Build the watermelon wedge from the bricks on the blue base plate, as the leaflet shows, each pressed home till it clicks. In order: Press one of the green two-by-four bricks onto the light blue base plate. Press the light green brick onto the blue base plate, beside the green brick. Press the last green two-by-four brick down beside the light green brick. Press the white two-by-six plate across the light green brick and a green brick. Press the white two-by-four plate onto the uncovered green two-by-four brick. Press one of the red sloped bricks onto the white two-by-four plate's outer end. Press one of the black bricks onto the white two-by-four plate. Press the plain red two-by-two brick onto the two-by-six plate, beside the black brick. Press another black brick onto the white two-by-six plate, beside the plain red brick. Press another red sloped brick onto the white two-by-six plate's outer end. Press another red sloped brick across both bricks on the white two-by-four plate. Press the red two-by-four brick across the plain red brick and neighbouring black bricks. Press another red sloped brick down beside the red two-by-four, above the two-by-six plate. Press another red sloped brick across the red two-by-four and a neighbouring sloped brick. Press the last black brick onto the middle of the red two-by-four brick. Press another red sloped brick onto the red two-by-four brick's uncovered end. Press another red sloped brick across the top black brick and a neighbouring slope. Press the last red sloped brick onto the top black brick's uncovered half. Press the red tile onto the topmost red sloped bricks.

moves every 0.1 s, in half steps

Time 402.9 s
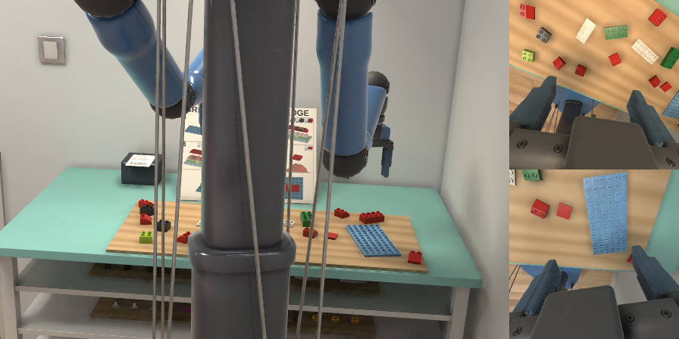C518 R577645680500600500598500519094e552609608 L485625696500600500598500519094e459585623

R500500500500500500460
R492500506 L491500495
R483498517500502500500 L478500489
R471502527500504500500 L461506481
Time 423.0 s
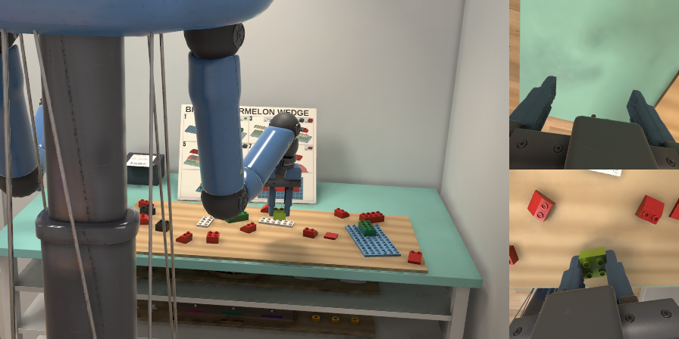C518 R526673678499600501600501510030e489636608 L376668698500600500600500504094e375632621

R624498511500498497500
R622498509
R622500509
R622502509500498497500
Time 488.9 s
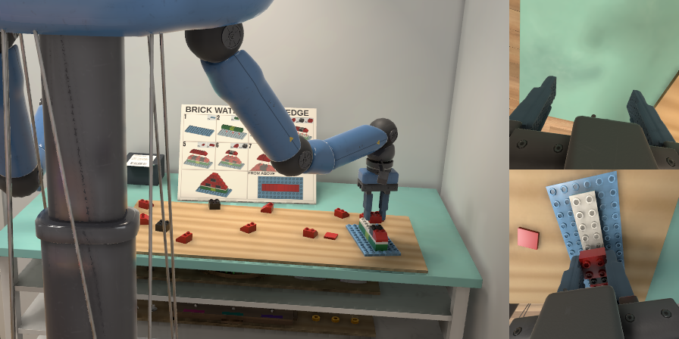C518 R586676683500600499599500512030e525618632 L376668698500600500600500504094e375632621

R498516499
R500516497
R500512497
R500510500
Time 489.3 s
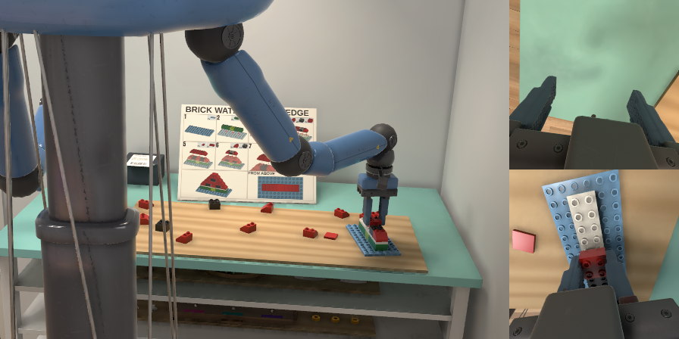C518 R586679683500600499599500512030e525618632 L376668698500600500600500504094e375632621

R500510500
R500510500
R500512500
R500516500
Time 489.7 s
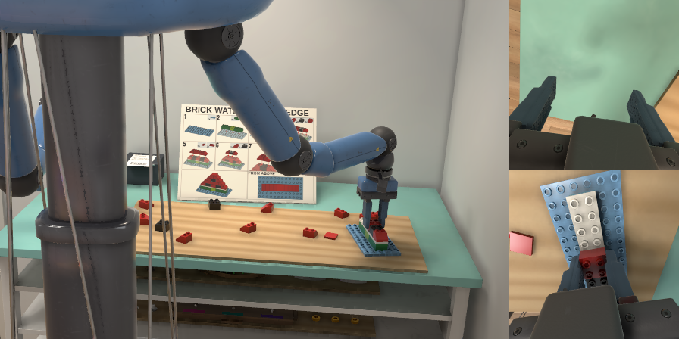C518 R586681683500600499599500513030e526618632 L376668698500600500600500504094e375632621

R500520500
R500520500
R500520500
hold
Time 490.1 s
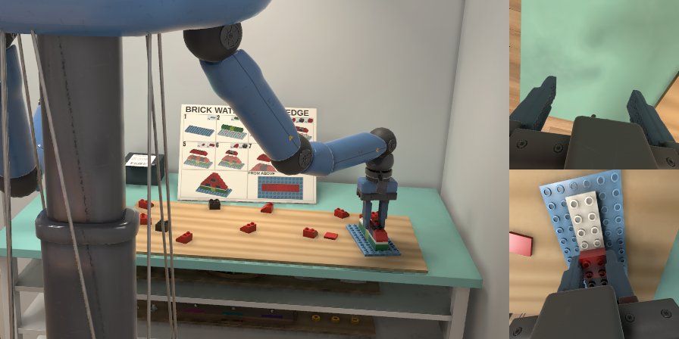C518 R586682683500600500599500513030e526617632 L376668698500600500600500504094e375632621

R500516500
R500510500
R500506500
R500502500
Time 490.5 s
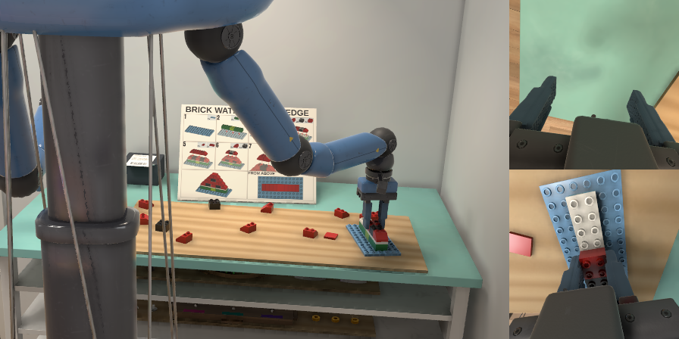C518 R586682683500600500599500513030e526618632 L376668698500600500600500504094e375632621

hold
hold
R498502499500500500523
hold
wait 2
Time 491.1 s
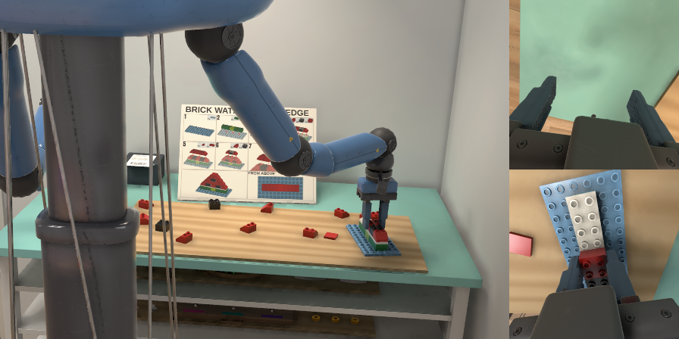C518 R586682683500600500599500513040e525618632 L376668698500600500600500504094e375632622

hold
hold
hold
hold
R500486500
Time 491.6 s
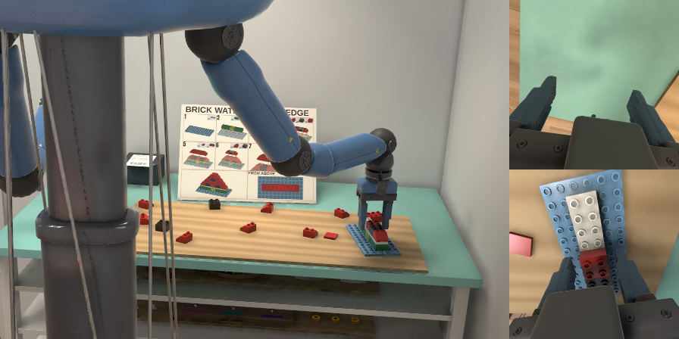C518 R586682683500600500599500512053e525618632 L376668698500600500600500504094e375632621

R500474500
R500470500
R497470500
R486470507
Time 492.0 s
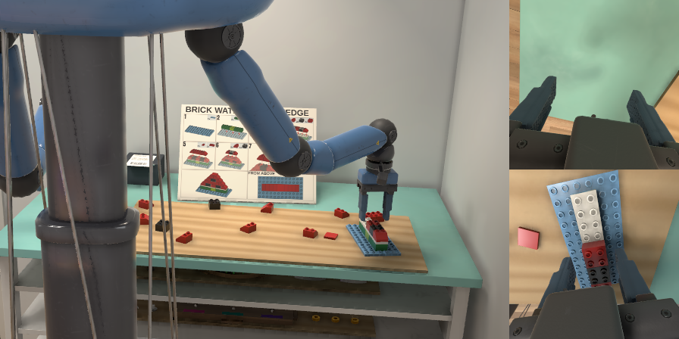C518 R586675683500600500599500512053e525618631 L376668698500600500600500504094e375632621

R470472513
R450484523
R433494534
R413500541499498502500
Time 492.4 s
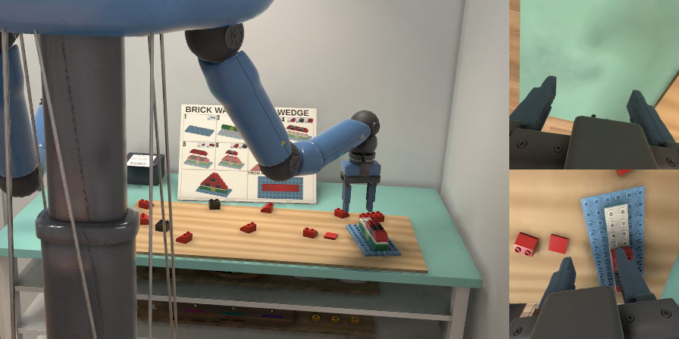C518 R573672689500600500599500513053e519621632 L376668698500600500600500504094e375632621

R400500547
R394500551502498501500
R394500551
R394500551
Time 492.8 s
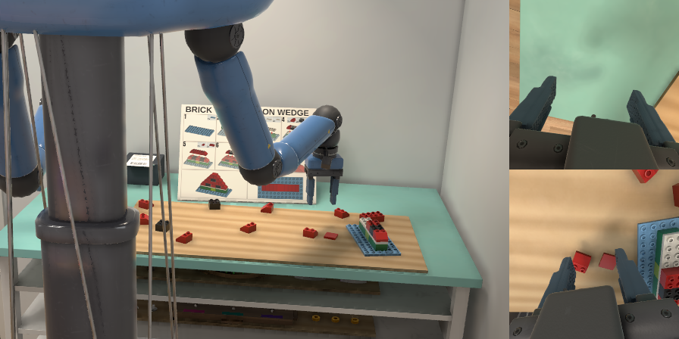C518 R550672701500600500599500514053e508625634 L376668698500600500600500504094e375632622

R394500551500498500500
R393500552
R393500552
R394500551500498503500
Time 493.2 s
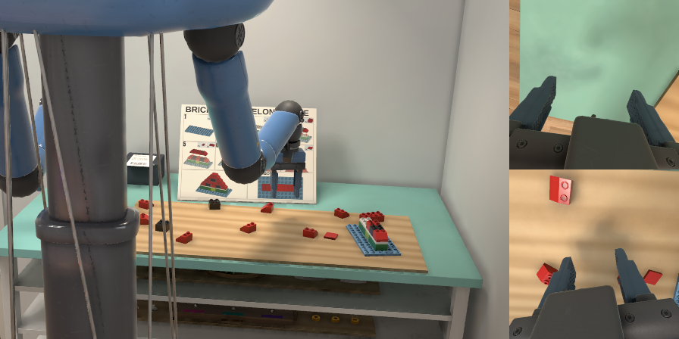C518 R525672712501600500599499515053e499625637 L376668698500600500600500504094e375632621

R394498551
R394498551500498500500
R394502551500498500500
R393510552
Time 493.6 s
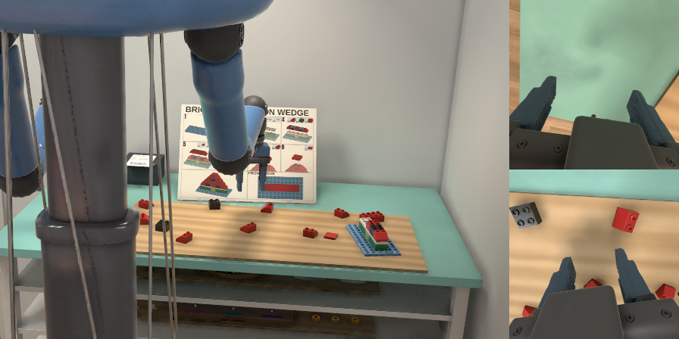C518 R502673723501600499599500516053e491623644 L376668698500600500600500504094e375632621

R395518549502498501500
R408522544502498501500
R426522536
R445522526
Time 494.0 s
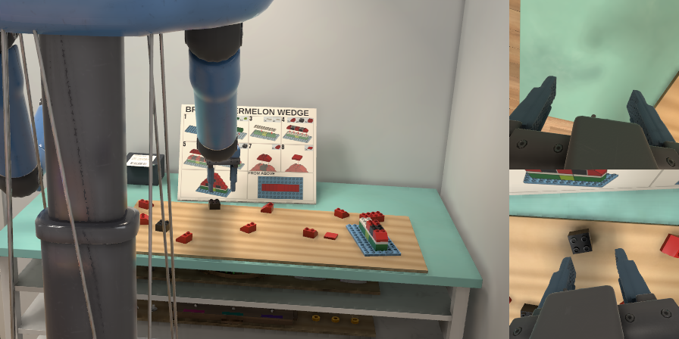C518 R482678733500600499599500517053e483617652 L376668698500600500600500504094e375632621

R461522517
R481512510
hold
R500498500
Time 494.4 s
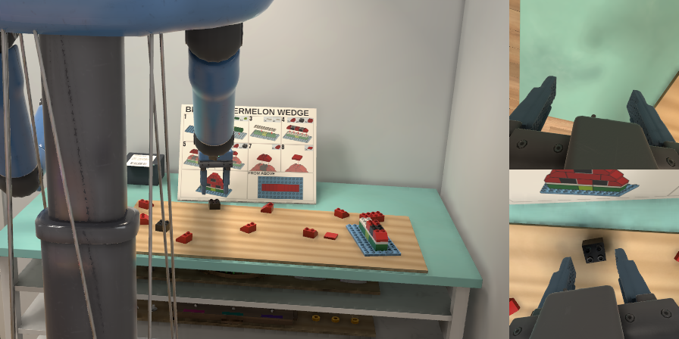C518 R479680734500600500599500517053e481615655 L376668698500600500600500504094e375632621

hold
hold
hold
R501508498
R501516498
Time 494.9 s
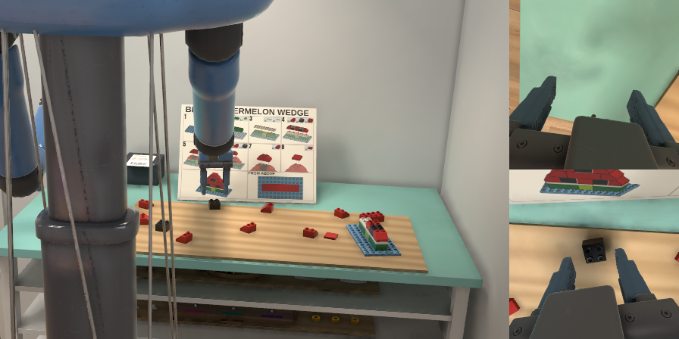C518 R479681734500600500599500517053e481615655 L376668698500600500600500504094e375632621

R501522498
R500524500
R498526499500502500500
R498526499
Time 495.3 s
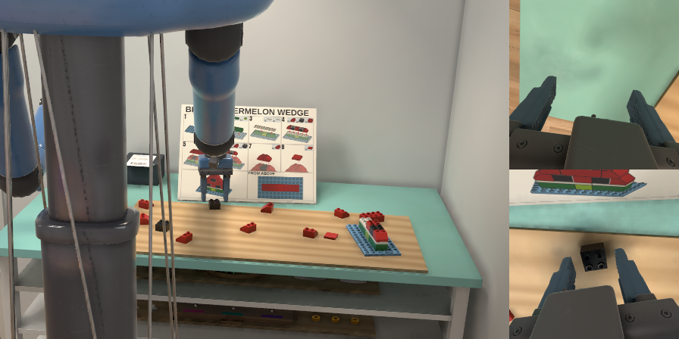C518 R479686734500600500599500517053e481615655 L376668698500600500600500504094e375632621

R500520497
R501512498
R501506498
hold
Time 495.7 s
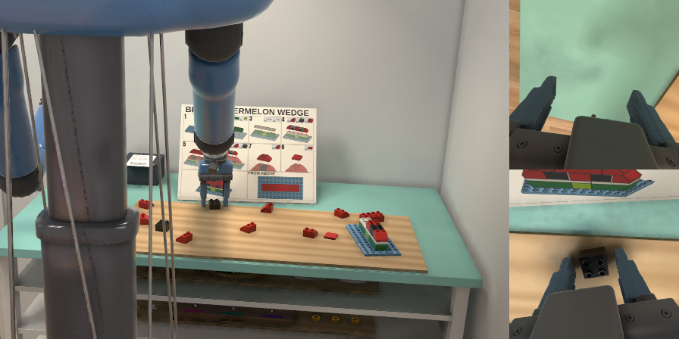C518 R479690734500600499599500516053e481614656 L376668698500600500600500504094e375632621

hold
R500500500500500500460
R500500500500500500460
R500498500500500500460
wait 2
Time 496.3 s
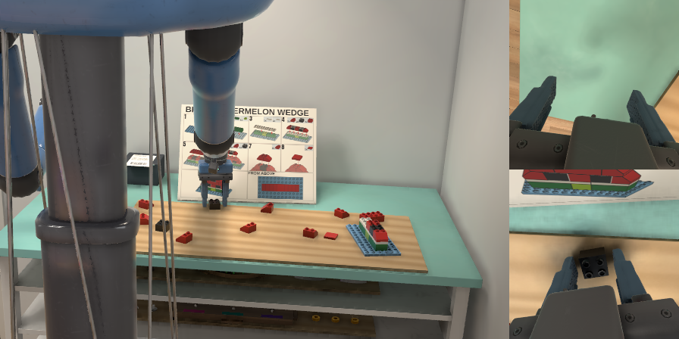C518 R479689734500600499599500516041e481614656 L376668698500600500600500504094e375632621

R498500499500500500460
hold
R500500500
hold
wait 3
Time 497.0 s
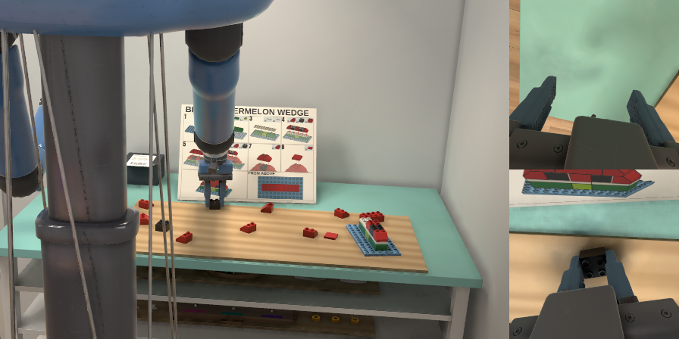C518 R479689734500600499599500516030e481614656 L376668698500600500600500504094e375632621

R515494492
R533488487
R551482478
R566474473
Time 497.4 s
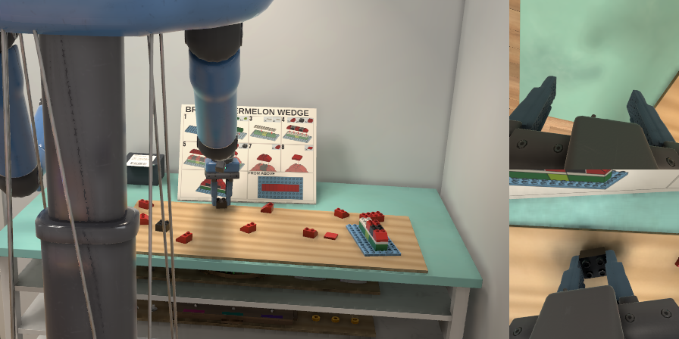C518 R485687731500600500599500516030e484617652 L376668698500600500600500504094e375632621

R587468465500502500500
R601464458
R605462457
R606462458
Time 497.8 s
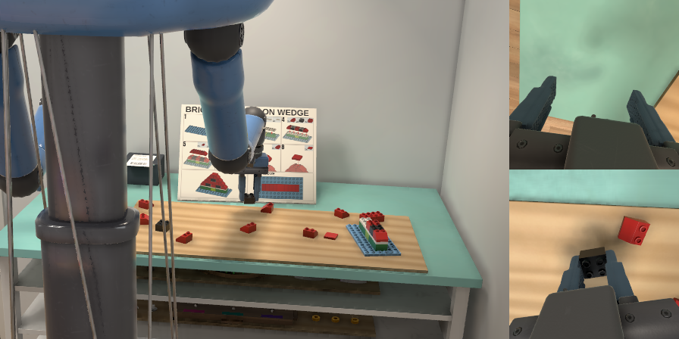C518 R507679723499600500599501515030e492623644 L376668698500600500600500504094e375632621

R606466458498502499500
R605472457
R606478458
R606484458
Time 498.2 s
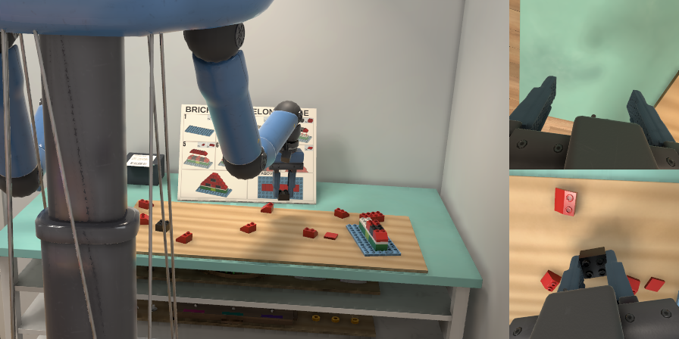C518 R530673713500600500599500515030e501624640 L376668698500600500600500504094e375632621

R606490458500502500500
R606494458
R605498457
R604500458
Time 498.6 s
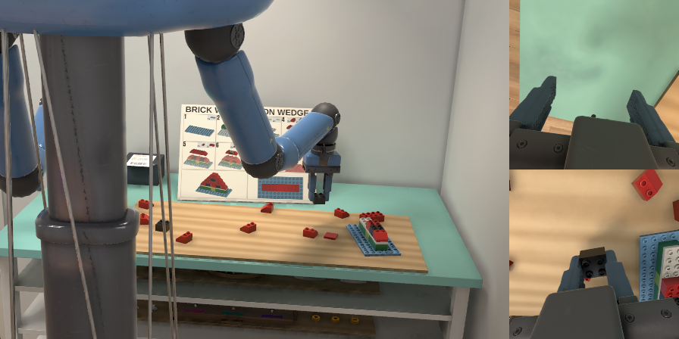C518 R554672704499600500599501514030e511622638 L376668698500600500600500504094e375632621

R606502458500502497500
R604506458
R588506463
R575506470
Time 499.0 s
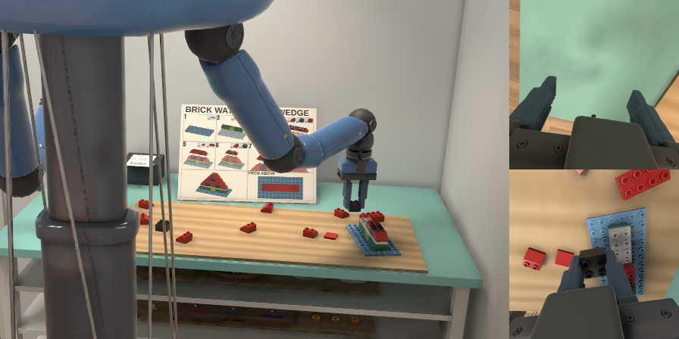C518 R576673695500600500599500513030e522617637 L376668698500600500600500504094e375632621

R557506478
R537506485
R518502492
hold
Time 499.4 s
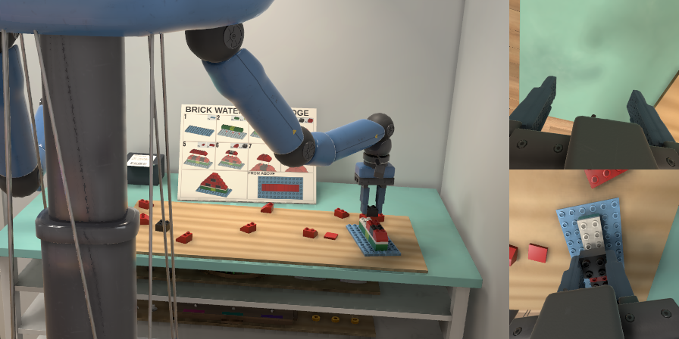C518 R585674691500600500599500513030e527614637 L376668698500600500600500504094e375632621

hold
hold
R500500500
hold
hold
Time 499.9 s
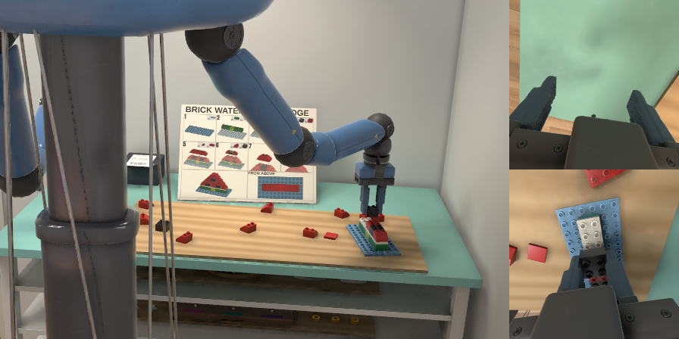C518 R585674691500600500599500513030e527614637 L376668698500600500600500504094e375632621

R500504500500502500500
R500508500
R500512500
R500514500
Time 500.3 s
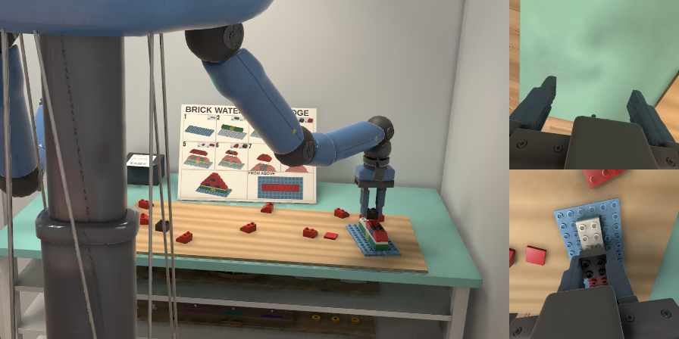C518 R585676691500600499599500512030e527614637 L376668698500600500600500504094e375632621

R498514499
R500514497
R500514497
R501512498
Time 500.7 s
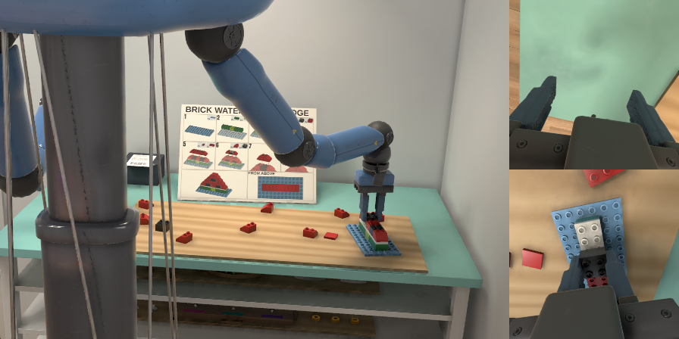C518 R585680691500600500599500512030e527614637 L376668698500600500600500504094e375632621

R500510500
R500510500
R500512500
R500516500
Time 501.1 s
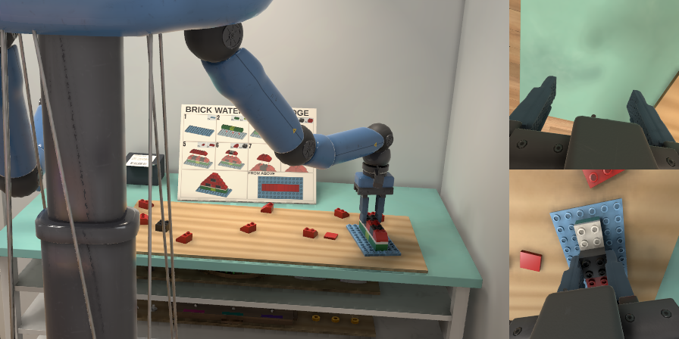C518 R585681691500600500599500512030e528613637 L376668698500600500600500504094e375632621

R500522500
R500522500
R500522500
R500520500
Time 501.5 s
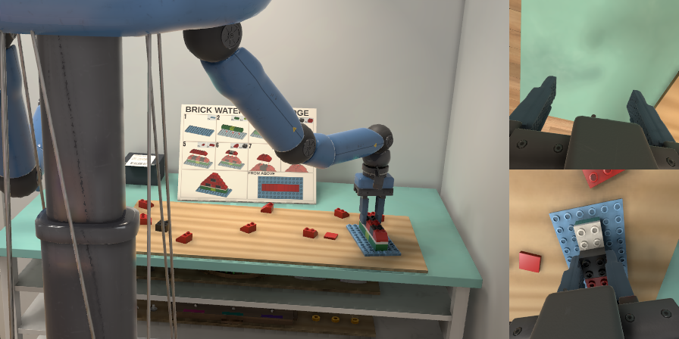C518 R585681691500600500599500512030e528613638 L376668698500600500600500504094e375632621

R500516500
R498512499
R498506499
R500504500
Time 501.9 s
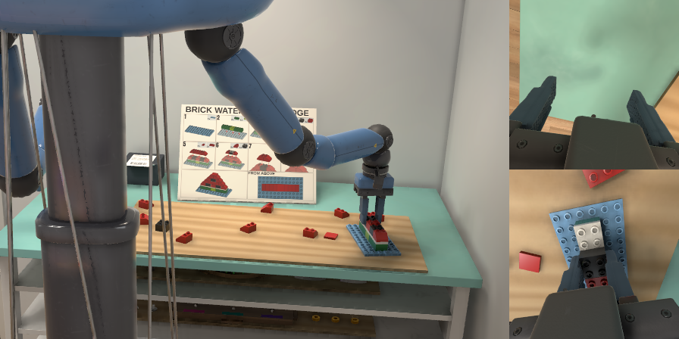C518 R585681691500600500599500512030e527614637 L376668698500600500600500504094e375632621

R500502500
hold
hold
R498502499500500500523
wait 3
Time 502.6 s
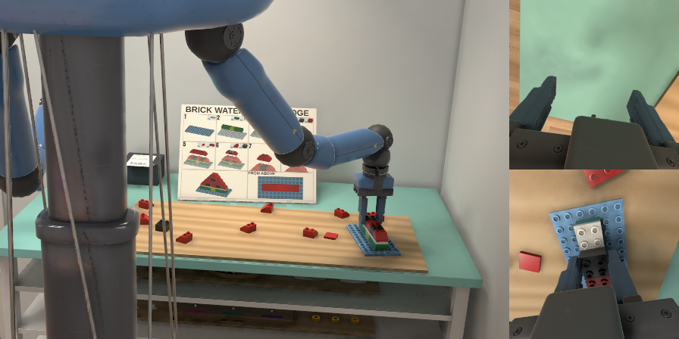C518 R585682691500600500599500512043e527614637 L376668698500600500600500504094e375632622

hold
hold
hold
hold
R500488500
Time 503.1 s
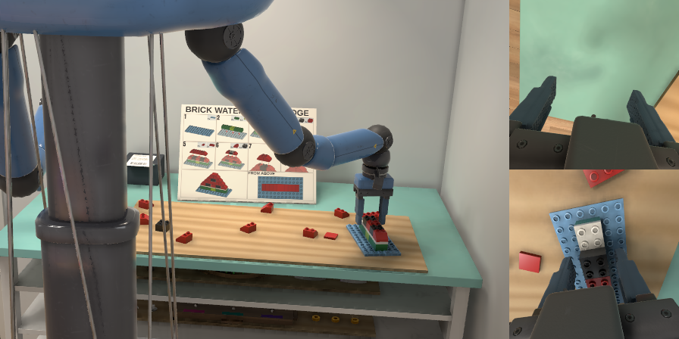C518 R585681691500600500599500512053e527614637 L376668698500600500600500504094e375632621

R500474500
R500470500
R497470500
R483470504499502502500
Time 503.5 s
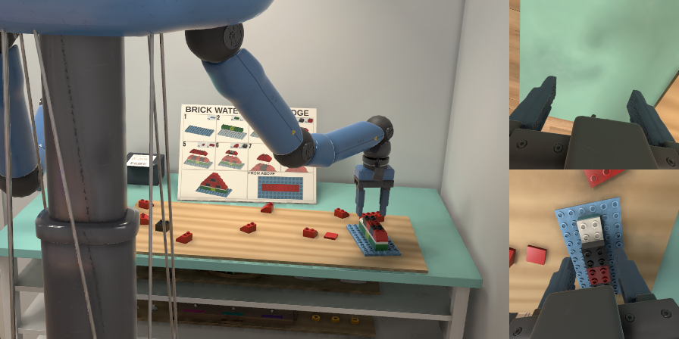C518 R585675691500600500599500512053e527614636 L376668698500600500600500504094e375632621

R465474509499504502500
R444484515500506500500
R427494519500508500500
R407500524500512500500
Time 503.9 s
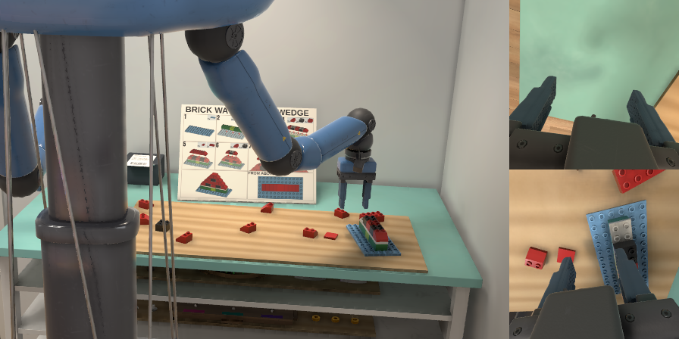C518 R571672695500600499600500506053e520619636 L376668698500600500600500504094e375632621

R390500528500514500500
R384500529500514503500
R384500529500514503500
R384500531500514500500
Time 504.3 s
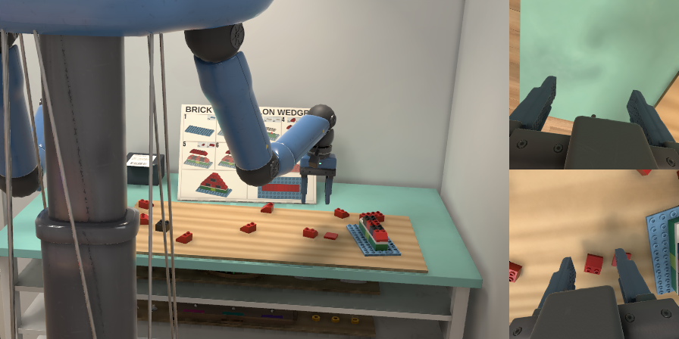C518 R545672701500600500600500495053e507625634 L376668698500600500600500504094e375632622

R384500531500514500500
R383500530500514503500
R383500530500514503500
R386500530500514500500
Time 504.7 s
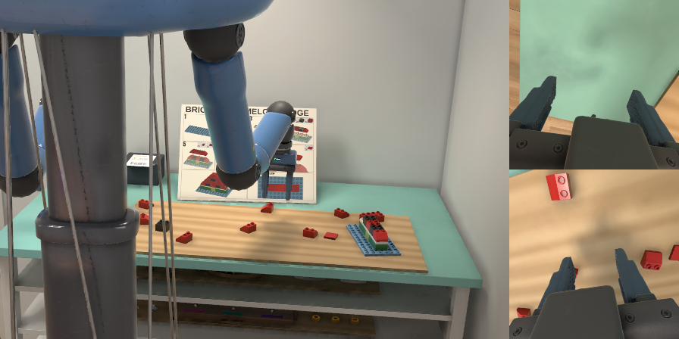C518 R519672708500600500599500484053e496628633 L376668698500600500600500504094e375632622

R384500531500514500500
R384500531500514503500
R386500530500514503500
R384498531500514500500
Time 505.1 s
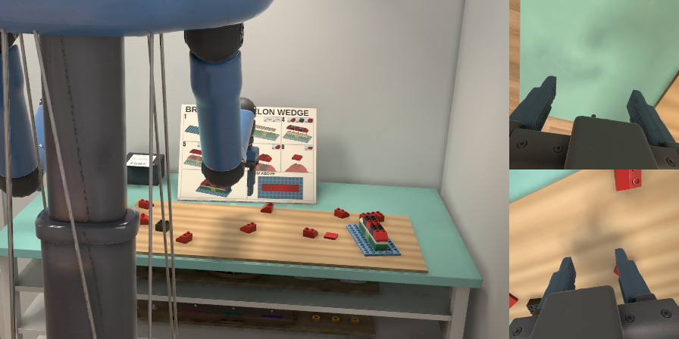C518 R493672715500600499596500473053e487627636 L376668698500600500600500504094e375632621

R383500530500514500500
R384500529502514501500
R384498531502514501500
R384498531500514503500
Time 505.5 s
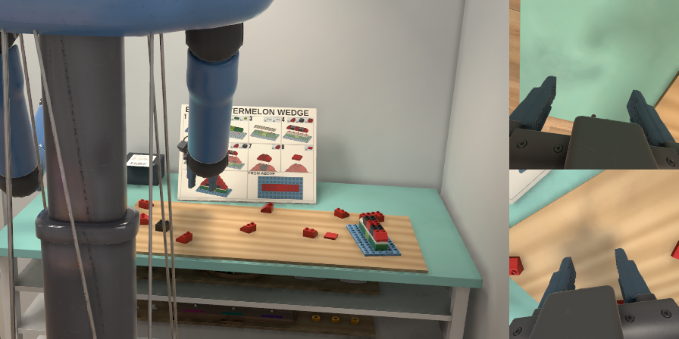C518 R467672722500600500593499463053e478624642 L376668698500600500600500504094e375632621

R384500531500514503500
R386510530500514500500
R389518530502514501500
R400522526502512501500
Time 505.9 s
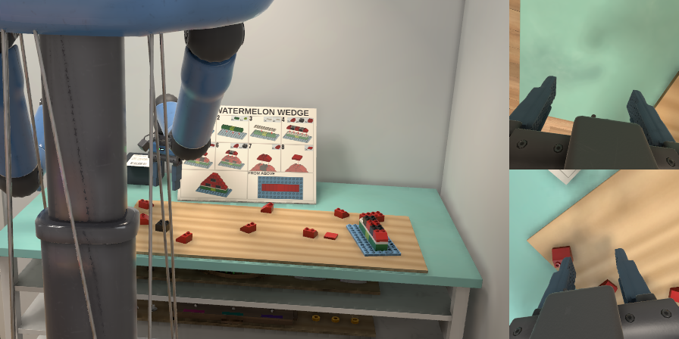C518 R442675728500600499588500453053e467617651 L376668698500600500600500504094e375632621

R418522521502510501500
R440522517502508501500
R460522512502506501500
R481512507
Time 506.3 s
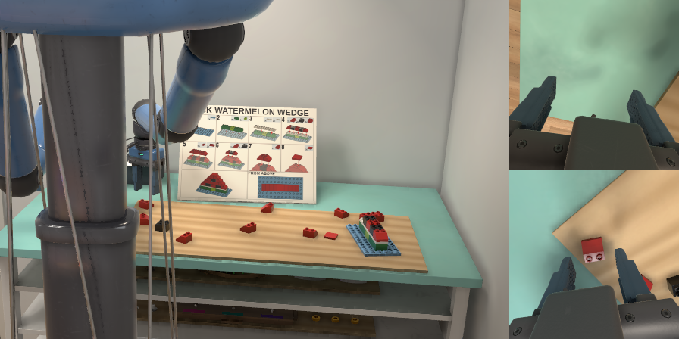C518 R429680731500600500585500448053e458608658 L376668698500600500600500504094e375632621

R496504502
hold
hold
hold
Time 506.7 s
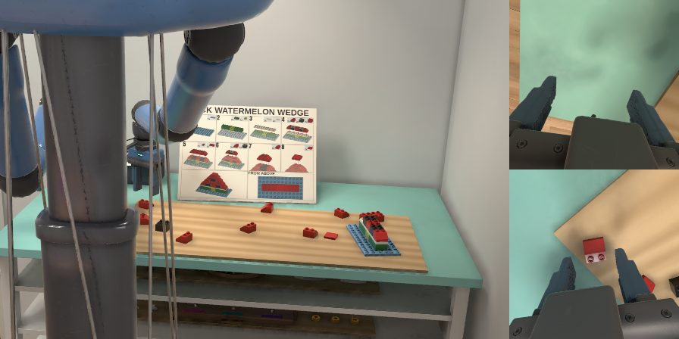C518 R429680731500600500585500448053e458608658 L376668698500600500600500504094e375632621

R500506500
R501514498
R501520498
R501526498
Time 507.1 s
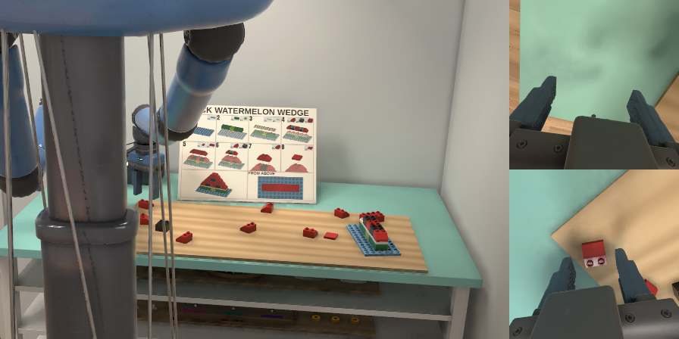C518 R430684731500600500585500448053e458607658 L376668698500600500600500504094e375632621

R500526500
R500526500
R500520497
R500512497
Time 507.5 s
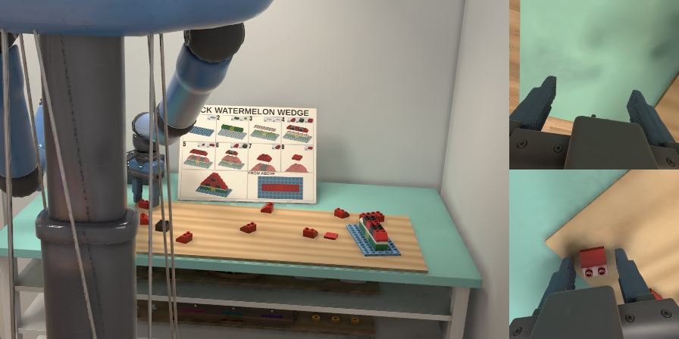C518 R430689731500600500585500448053e457605660 L376668698500600500600500504094e375632621

R500506500
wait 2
R500498500500500500460
R500498500500500500460
R500498500500500500460
